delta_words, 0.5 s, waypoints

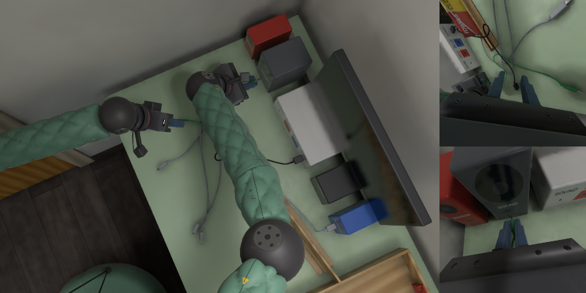R 114 1281 393, 67 68 30, 41 0 -91, 10. L -103 1227 261, 57 82 10, -80 53 28, 34. Base. Camera 2133, 2 99 16, 100 -2 0

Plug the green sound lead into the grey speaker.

R right 9 away 5 tipaway 0 close 9 L right 0 B500500500
